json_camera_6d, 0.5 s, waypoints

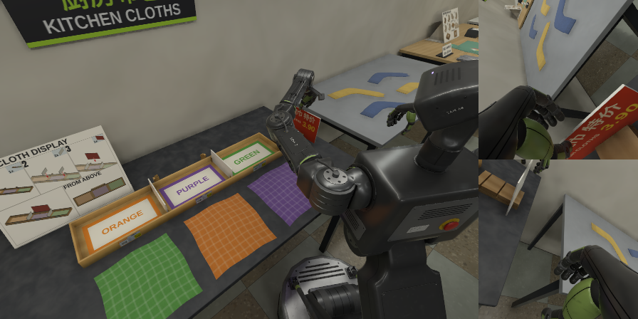R 661 -133 974, 1 75 66, -35 -62 71, 51, tips 14 14 124, 21 80 125, 4 80 125, -12 81 122, -27 83 110. L 327 -269 1172, -19 53 83, -79 41 -45, 30, tips 15 -24 124, 21 -69 125, 4 -69 125, -13 -69 122, -28 -71 109. Base. Camera 764, -2 -75 -66
{"right": {"position": [0.661, -0.133, 0.974], "rotation": [-0.938, 0.234, -0.255, -0.346, -0.619, 0.705], "gripper": 0.051, "thumb": [0.014, 0.014, 0.124], "index": [0.021, 0.080, 0.125], "middle": [0.004, 0.080, 0.125], "ring": [-0.012, 0.081, 0.122], "little": [-0.027, 0.083, 0.110]}, "left": {"position": [0.327, -0.269, 1.172], "rotation": [0.580, 0.740, -0.340, -0.791, 0.413, -0.451], "gripper": 0.030, "thumb": [0.015, -0.024, 0.124], "index": [0.021, -0.069, 0.125], "middle": [0.004, -0.069, 0.125], "ring": [-0.013, -0.069, 0.122], "little": [-0.028, -0.071, 0.109]}, "base": [0.000, 0.000, 0.000]}

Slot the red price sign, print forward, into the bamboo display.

{"right": {"position": [0.660, -0.133, 0.974], "rotation": [-0.938, 0.234, -0.255, -0.346, -0.619, 0.705], "gripper": 0.051, "thumb": [0.015, 0.014, 0.124], "index": [0.021, 0.081, 0.125], "middle": [0.004, 0.081, 0.125], "ring": [-0.012, 0.081, 0.122], "little": [-0.027, 0.083, 0.110]}, "left": {"position": [0.327, -0.239, 1.197], "rotation": [0.581, 0.740, -0.340, -0.791, 0.413, -0.451], "gripper": 0.030, "thumb": [0.015, -0.024, 0.124], "index": [0.021, -0.069, 0.125], "middle": [0.004, -0.069, 0.125], "ring": [-0.013, -0.069, 0.122], "little": [-0.027, -0.071, 0.110]}, "base": [0.000, 0.000, 0.000]}
